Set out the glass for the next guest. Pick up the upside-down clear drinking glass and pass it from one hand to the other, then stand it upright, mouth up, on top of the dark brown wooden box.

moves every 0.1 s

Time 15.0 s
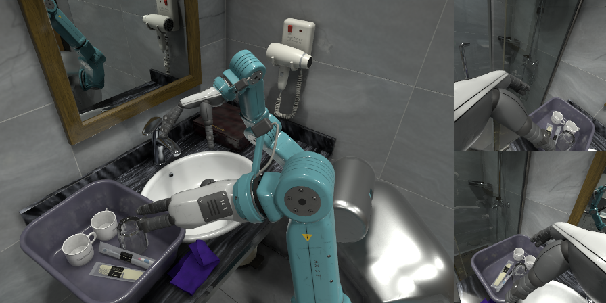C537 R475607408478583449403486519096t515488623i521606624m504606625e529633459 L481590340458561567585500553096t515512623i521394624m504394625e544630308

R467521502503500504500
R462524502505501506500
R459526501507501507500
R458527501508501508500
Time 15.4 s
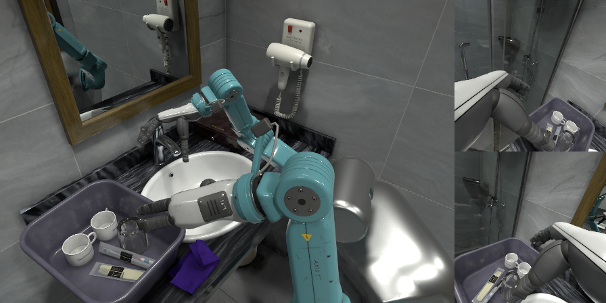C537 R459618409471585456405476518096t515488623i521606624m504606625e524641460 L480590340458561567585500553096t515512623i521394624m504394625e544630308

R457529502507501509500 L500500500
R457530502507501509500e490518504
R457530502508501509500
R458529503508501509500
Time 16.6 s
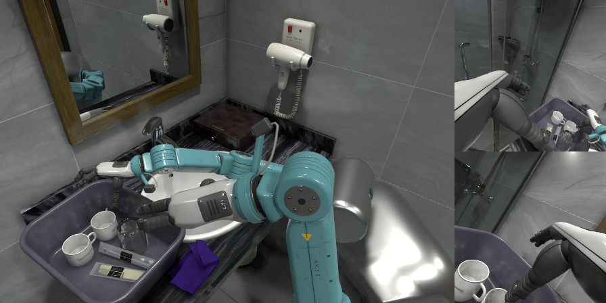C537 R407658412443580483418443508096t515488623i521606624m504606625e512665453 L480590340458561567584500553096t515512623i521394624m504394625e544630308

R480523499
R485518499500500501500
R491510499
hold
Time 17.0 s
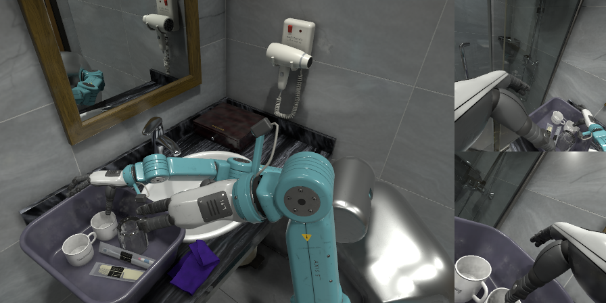C537 R401664412442580484419443508096t515488623i521606624m504606625e511667447 L480590340458561567585500553096t515512623i521394624m504394625e544630308

hold
hold
R497506500
R493512499
R491516498
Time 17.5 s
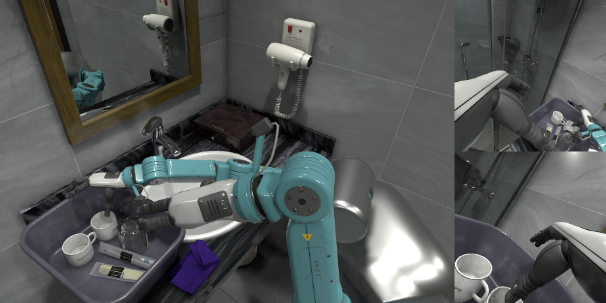C537 R401666412442580484419443508096t515488623i521606624m504606625e510668445 L481590340458561567585500553096t515512623i521394624m504394625e544630308

R490517498
R492517499
R494517499
R496516500
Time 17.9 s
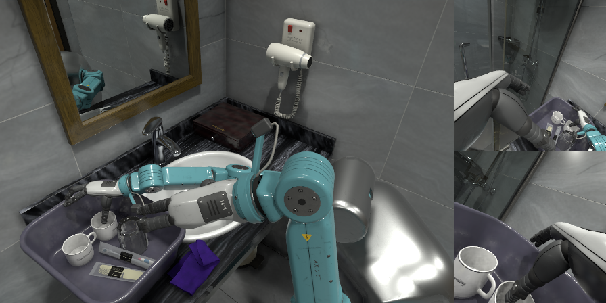C537 R397674411442580484418443508096t515488623i521606624m504606625e510671441 L480590340458561567585500553096t515512623i521394624m504394625e544630308

R498513499
R502508496
R505503493
R506500491e500500507
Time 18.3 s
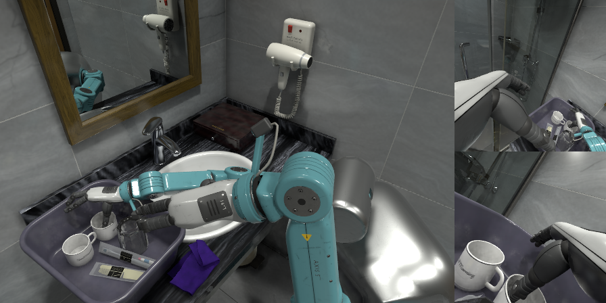C537 R397678409442580484419442508096t515488623i521606624m504606625e509674443 L480590340458561567585500553096t515512623i521394624m504394625e544630308

R507500490
R507500490
R506500491
R505500493
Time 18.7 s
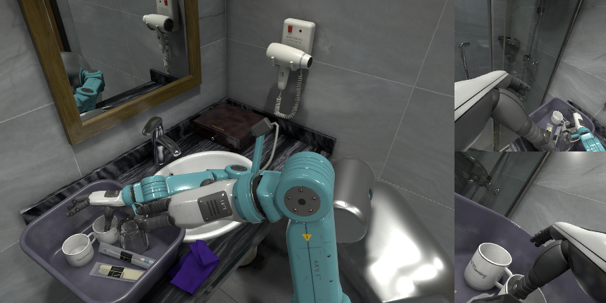C537 R400678405442580484419442508096t515488623i521606624m504606625e509674445 L480590340458561567585500553096t515512623i521394624m504394625e544630308

R504500494
R502501496
hold
hold
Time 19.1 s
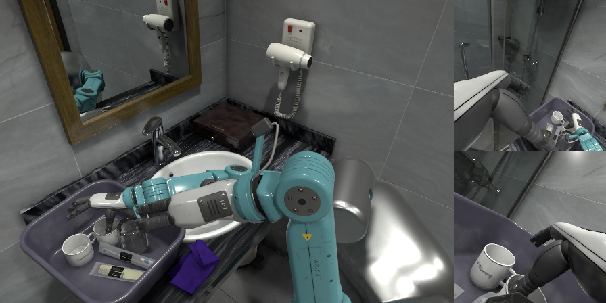C537 R401678403442580484419442508096t515488623i521606624m504606625e509674445 L480590340458561567585500553096t515512623i521394624m504394625e544630308

hold
R501490501t501499500 L493510507500501500500
R503479503 L485520514e486516495
R506470505 L479528519500502500500e484520493
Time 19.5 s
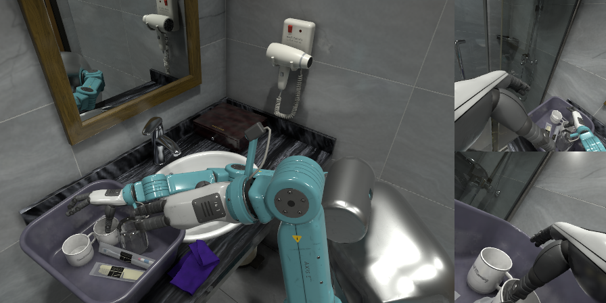C537 R401675404442580484419442508096t515487623i521606624m504606625e510672445 L478593342458561567585500553096t515512623i521394624m504394625e541633307

R512464507 L477533522499503499500e483522497
R519461509499499500500t500501500 L474537525499504499500e484523497
R526461511498499499500 L472539527499504499500e485523499
R531462512494497498500 L473540526499504499500
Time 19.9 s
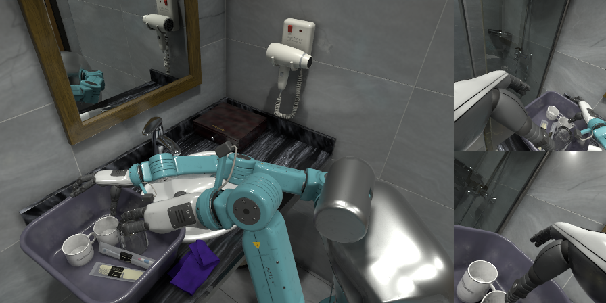C537 R408660407442580482419443508096t516487623i521606624m504606625e511665452 L468608352462562568587500549096t515512623i521394624m504394625e534643306

R533465513491494498500 L473540526498505499500
R533470515489492497500 L473540526498505500500
R534472515487492496500 L474540526499504500500
R534473514486492496500 L474541525499504499500
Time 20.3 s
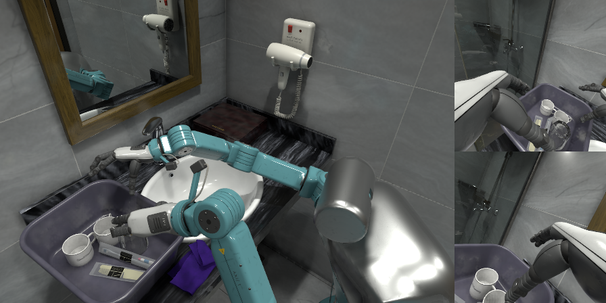C537 R424644413448577464416447509096t516488623i521606624m504606625e515664466 L455628365468565569591500542096t515512623i521394624m504394625e527654310

R534475514487492496500e512498529 L473541525499504499500
R535476514487491496500 L474542525499504499500
R536476515487491496500 L475541525498504500500
R536477515486492496500 L476541525499504500500
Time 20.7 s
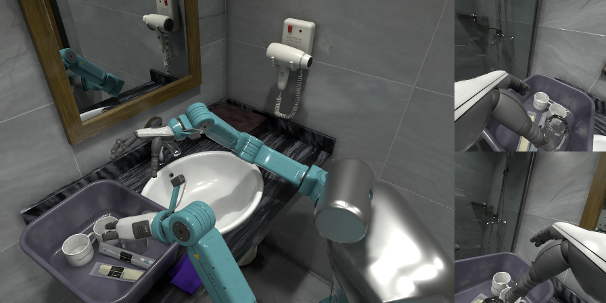C537 R438634417455571446413452508096t516488623i521606624m504606625e520663478 L446644375472566569593499537096t515512623i521394624m504394625e523663317

R536478514486492496500 L478539524499503500500
R537479513487491496500 L481535521499502500500
R537480514487491497500 L485530518e497508513
R537480514487492497500 L489525515e498504508
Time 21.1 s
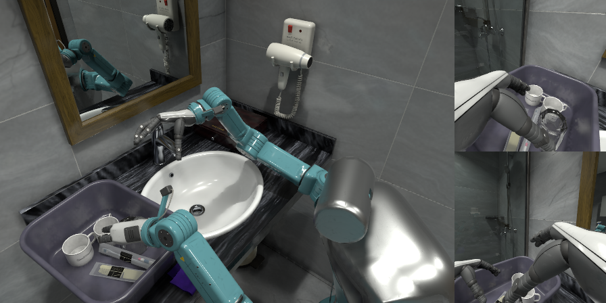C537 R457623423468559426409458506096t516488623i521606624m504606625e525665486 L436662386476568569594500533096t515512623i521394624m504394625e522669324

R537480513487492496500 L493519512e499503505
R537482511487492496500 L496511507
R535483510488492497500
R532485508491494498500
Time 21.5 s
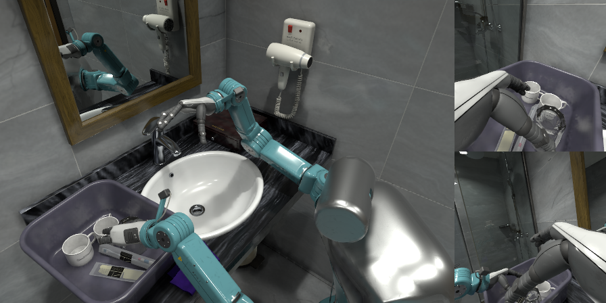C537 R473614427479545413407463503096t516488623i521606624m504606625e529667493 L434667390476568570594500533096t515512623i521394624m504394625e521670326

R529487505494496498500
R524491500497497499500
R518495495498498499500
R509498496
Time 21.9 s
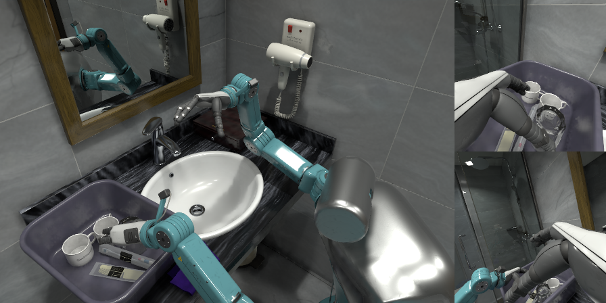C537 R484610427484539410406465502096t516488623i521606624m504606625e532667495 L434667390476568570594500533096t515512623i521394624m504394625e521670325

R503499498500500500500
hold
hold
L498507505t500498501i500502501m500503500e500500501
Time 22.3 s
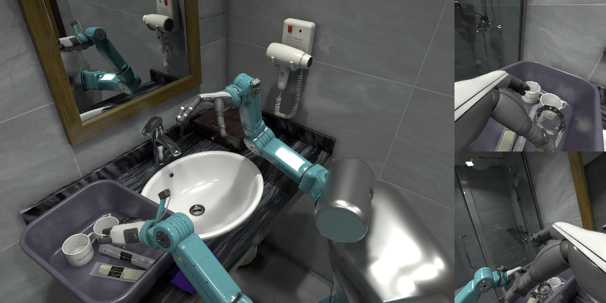C537 R485610427484539410406465502096t516488623i521606624m504606625e532667495 L434667390476568570594500533096t515512623i521394624m504394625e521670325

Re503499503 L496515511t500496501i500505501m500505500e500500504
L495520515t500496501m500505500e499499507
L495521517t500496501i500503501m500501500e500500509
L495521516t500490502i500505501m500502500e500500510
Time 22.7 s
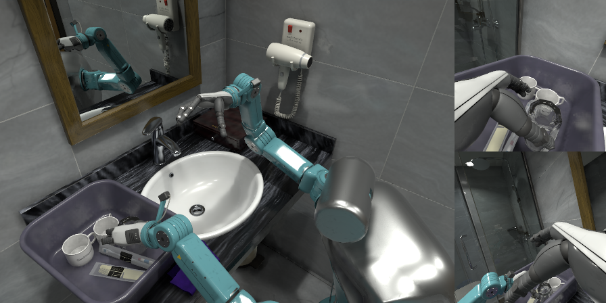C537 R485610427484539410406465502096t516488623i521606624m504606625e532667496 L433675395476568570594500533094t515508624i521399625m504399625e522670328

L495519514t500498500i500502500m500502500e501500510
L496515510t500494501i500504500m500503500e500501509
L497511508t500487501i500508501m500506500e500502508
L498507505t500503499i500498499m500501500e500501505
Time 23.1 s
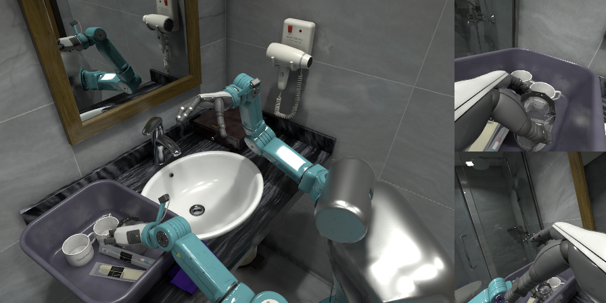C537 R485610427484539410406465502096t516488623i521606624m504606625e532667496 L431681400476568570594500533085t515502625i521403626m504401625e522670332

Li500496499m500499500
Lt500510498
Lt500504499
Lt500497500i500503500m500503500
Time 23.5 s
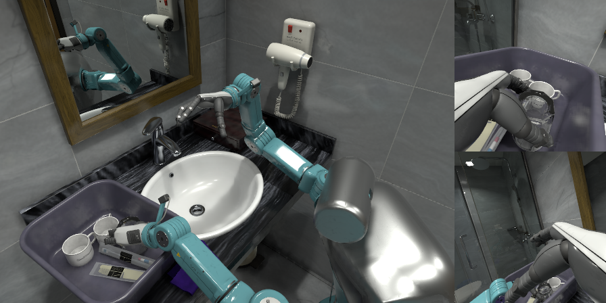C537 R485610427484539410406465502096t516488623i521606624m504606625e532667496 L431682401476568570594500533089t515506624i521401625m504401625e522670332

Lt500490500i500509500m500509500
Lt500487500i500512500m500512500
Lt500488500i500512500m500512500
Lt500496500i500503500m500501500
